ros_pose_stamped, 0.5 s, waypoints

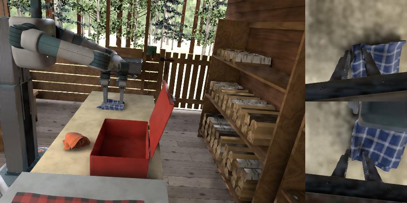R 478 67 820, 2 0 -100, 5 -100 0, 34. L 593 66 820, -3 0 -100, 6 -100 0, 34. Base. Camera 721 -1489 1386, 6 94 -33, 100 -3 9
right_pose: {position: {x: 0.4781, y: 0.0668, z: 0.8199}, orientation: {x: -1.000, y: -0.024, z: -0.011, w: 0.001}}
right_gripper: {position: 0.0341}
left_pose: {position: {x: 0.5932, y: 0.0664, z: 0.8201}, orientation: {x: 0.999, y: 0.029, z: -0.013, w: 0.002}}
left_gripper: {position: 0.0342}
base: {forward: 0.0000, left: 0.0000, turn_left: 0.000}

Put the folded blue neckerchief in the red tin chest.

right_pose: {position: {x: 0.4764, y: 0.0838, z: 0.8533}, orientation: {x: -1.000, y: -0.024, z: -0.012, w: 0.001}}
right_gripper: {position: 0.0503}
left_pose: {position: {x: 0.5925, y: 0.0829, z: 0.8541}, orientation: {x: 0.999, y: 0.029, z: -0.012, w: 0.001}}
left_gripper: {position: 0.0501}
base: {forward: -0.0001, left: 0.0000, turn_left: 0.000}
